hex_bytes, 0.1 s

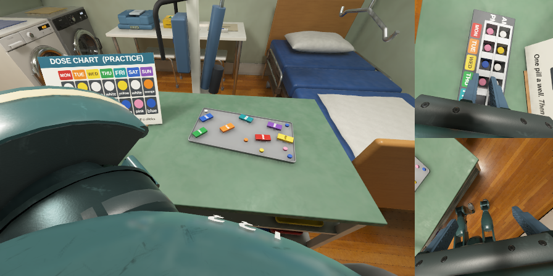R 372 156 38, 0 100 0, 71 0 -71, 110. L -527 459 403, -41 91 8, 19 0 98, 22. Base. Head 45 47. Camera 502, 0 73 68, 100 0 0

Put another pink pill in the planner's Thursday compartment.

800800800800800800000800800800800800800BA5800800800800800
